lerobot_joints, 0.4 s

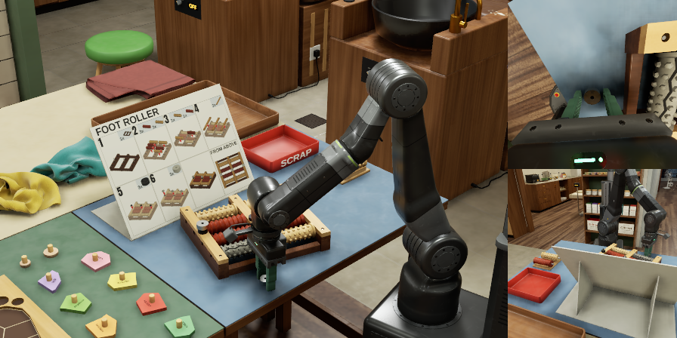R joints -51 24 103 0 53 -10, 358 260 12, 0 0 -100, 87 -49 0, 40. Torso joints 299. Base. Camera -529 1541 1168, 51 -71 -48, -81 -58 -1
{"j1.pos": -50.5, "j2.pos": 24.2, "j3.pos": 102.8, "j4.pos": 0.1, "j5.pos": 52.8, "j6.pos": -9.9, "grip.pos": 36, "t1.pos": 299.4, "forward.pos": 0.0, "left.pos": 0.0, "turn_left.pos": 0.0}

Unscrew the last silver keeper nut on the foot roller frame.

{"j1.pos": -50.6, "j2.pos": 22.0, "j3.pos": 101.1, "j4.pos": 0.0, "j5.pos": 56.6, "j6.pos": -9.3, "grip.pos": 36, "t1.pos": 299.4, "forward.pos": -0.2, "left.pos": 0.1, "turn_left.pos": 0.0}
